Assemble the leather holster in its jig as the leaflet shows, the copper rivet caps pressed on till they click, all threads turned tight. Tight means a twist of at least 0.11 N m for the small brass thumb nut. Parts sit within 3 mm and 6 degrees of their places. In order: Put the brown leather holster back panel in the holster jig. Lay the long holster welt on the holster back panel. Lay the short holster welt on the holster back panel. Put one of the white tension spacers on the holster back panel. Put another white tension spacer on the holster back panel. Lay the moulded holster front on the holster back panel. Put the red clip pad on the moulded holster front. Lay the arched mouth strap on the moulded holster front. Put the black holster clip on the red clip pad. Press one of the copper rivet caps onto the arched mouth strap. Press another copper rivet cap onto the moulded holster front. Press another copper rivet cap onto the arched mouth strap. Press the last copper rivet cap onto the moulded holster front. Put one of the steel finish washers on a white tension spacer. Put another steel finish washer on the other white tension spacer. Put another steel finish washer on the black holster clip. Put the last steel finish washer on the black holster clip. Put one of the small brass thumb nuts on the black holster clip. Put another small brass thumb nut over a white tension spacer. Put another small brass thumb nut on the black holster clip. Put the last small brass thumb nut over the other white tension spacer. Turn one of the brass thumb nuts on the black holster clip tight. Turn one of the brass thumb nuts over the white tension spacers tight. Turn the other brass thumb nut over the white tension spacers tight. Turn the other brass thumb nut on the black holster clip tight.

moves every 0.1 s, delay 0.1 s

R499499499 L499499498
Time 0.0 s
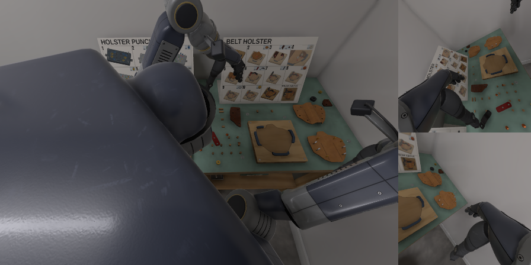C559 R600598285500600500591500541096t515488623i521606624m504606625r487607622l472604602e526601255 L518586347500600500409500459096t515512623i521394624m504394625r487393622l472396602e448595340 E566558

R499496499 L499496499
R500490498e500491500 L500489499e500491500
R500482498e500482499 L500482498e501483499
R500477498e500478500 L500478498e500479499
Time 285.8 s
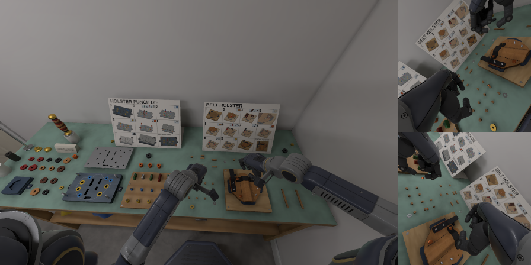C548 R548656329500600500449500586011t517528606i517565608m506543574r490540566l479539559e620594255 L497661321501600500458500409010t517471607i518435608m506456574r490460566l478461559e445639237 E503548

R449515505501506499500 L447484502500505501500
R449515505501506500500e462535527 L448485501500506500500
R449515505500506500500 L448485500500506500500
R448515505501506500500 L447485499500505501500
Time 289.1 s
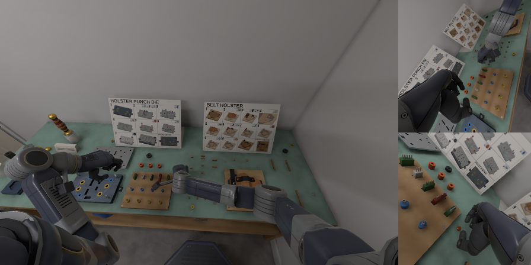C548 R472693337500600500476500597011t517528606i517565608m506543574r490540566l479539559e553624288 L414639318500600500434500425010t517471607i518435608m506456574r490460566l478461559e429637256 E503548

R501512499
R501507499
R501503499
hold
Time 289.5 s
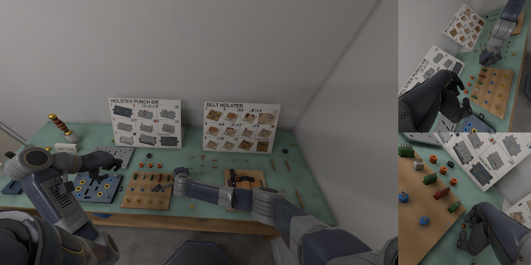C548 R472698337500600500476500597011t517528606i517565608m506543574r490540566l479539559e551625287 L414639318500600500434500425010t517471607i518435608m506456574r490460566l478461559e429637256 E503548

hold
Rt500504500i500496500
Rt500505500
Ri500495500
Rt500503500i500495500
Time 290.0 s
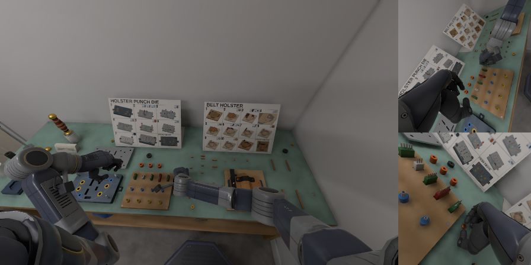C548 R472698337500600500476500597006t517532607i518562608m506543574r490540566l479539559e551625287 L414639318500600500434500425010t517471607i518435608m506456574r490460566l478461559e429637256 E503548

Ri500495500
Rt500502500i500495500
Rt500502500i500499500
Rt500500499i500499499
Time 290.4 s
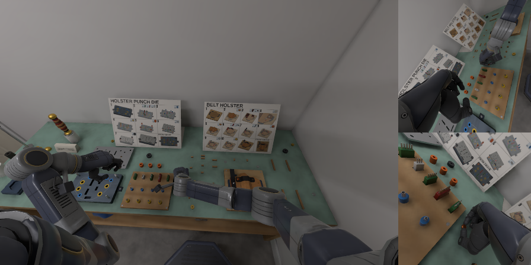C548 R472698337500600500476500597001t517534607i518557608m506543574r490540566l479539559e551625287 L414639318500600500434500425010t517471607i518435608m506456574r490460566l478461559e429637256 E503548

Rt501502498i501497498m500500497r500500497l500500498
Rl501500497
Rt501503498i501496498m500500497r500500497
Rm500500497r500500497l501501497
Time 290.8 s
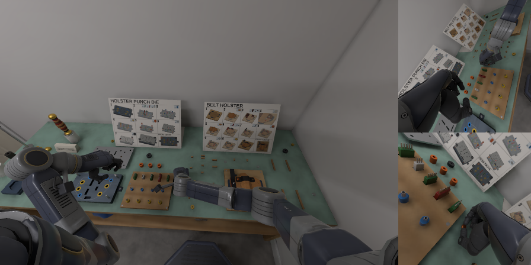C548 R472698337500600500476500597001t518534606i519557607m506543572r490540563l479539557e551625287 L414639318500600500434500425010t517471607i518435608m506456574r490460566l478461559e429637256 E503548

Rt500503499m500500497r500500497
Rm500500497r500500497l500500498
Rm500500497r500501497l500500498
R501496500
